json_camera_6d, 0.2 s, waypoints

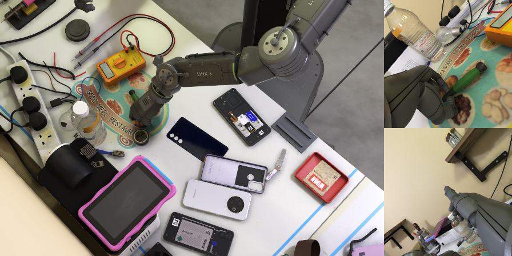R -222 -318 1389, 59 72 -37, -81 47 -35, 0, tips 54 80 67, 20 68 88, 4 70 93, -11 66 89, -26 57 76. L -129 -31 1518, 3 39 92, 86 -47 17, 3, tips 15 -27 90, 16 -46 92, 6 -38 52, -9 -36 47, -18 -35 42. Base. Camera 1380, -3 -39 -92
{"right": {"position": [-0.222, -0.318, 1.389], "rotation": [0.079, -0.506, -0.859, -0.806, 0.474, -0.354], "gripper": 0.000, "thumb": [0.054, 0.080, 0.067], "index": [0.020, 0.068, 0.088], "middle": [0.004, 0.070, 0.093], "ring": [-0.011, 0.066, 0.089], "little": [-0.026, 0.057, 0.076]}, "left": {"position": [-0.129, -0.031, 1.518], "rotation": [-0.502, -0.790, 0.352, 0.864, -0.473, 0.170], "gripper": 0.003, "thumb": [0.015, -0.027, 0.090], "index": [0.016, -0.046, 0.092], "middle": [0.006, -0.038, 0.052], "ring": [-0.009, -0.036, 0.047], "little": [-0.018, -0.035, 0.042]}, "base": [0.000, 0.000, 0.000]}

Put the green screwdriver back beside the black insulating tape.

{"right": {"position": [-0.222, -0.318, 1.389], "rotation": [0.079, -0.506, -0.859, -0.806, 0.474, -0.354], "gripper": 0.000, "thumb": [0.054, 0.081, 0.067], "index": [0.020, 0.068, 0.088], "middle": [0.004, 0.071, 0.093], "ring": [-0.011, 0.066, 0.089], "little": [-0.026, 0.057, 0.076]}, "left": {"position": [-0.129, -0.031, 1.518], "rotation": [-0.502, -0.790, 0.352, 0.864, -0.474, 0.169], "gripper": 0.006, "thumb": [0.016, -0.025, 0.090], "index": [0.015, -0.049, 0.092], "middle": [0.006, -0.038, 0.052], "ring": [-0.009, -0.036, 0.046], "little": [-0.018, -0.035, 0.042]}, "base": [0.000, 0.000, 0.000]}
